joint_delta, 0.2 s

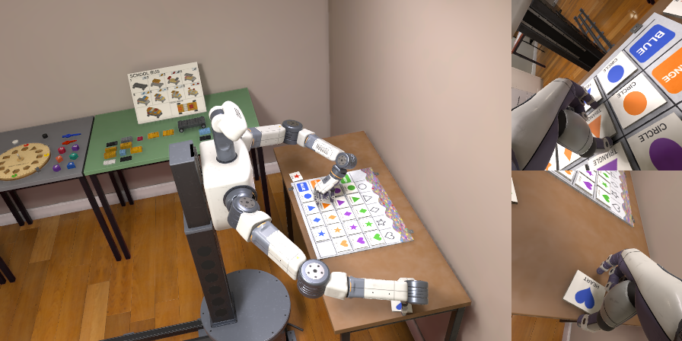R joints 68 60 -73 48 121 -81 -92, 563 -498 27, 0 0 -100, 29 96 0, 50, tips 15 2 124, 15 91 126, 6 44 74, -10 40 66, -21 39 60. L joints 70 26 -81 86 108 -101 -121, 443 80 24, 0 -14 -99, 100 -1 0, 33, tips 14 -13 125, 15 -79 126, 6 -43 71, -10 -41 63, -21 -40 57. Torso joints 595. Base. Camera 47 -1416 1474, 6 78 -63, 98 -16 -11

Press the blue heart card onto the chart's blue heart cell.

R497497500494500501496498t500503500i500498500m500500500r500500499l500500500 L499499500496500500499496t501498500i500504500m500500500r500500500l500500500 B500500500
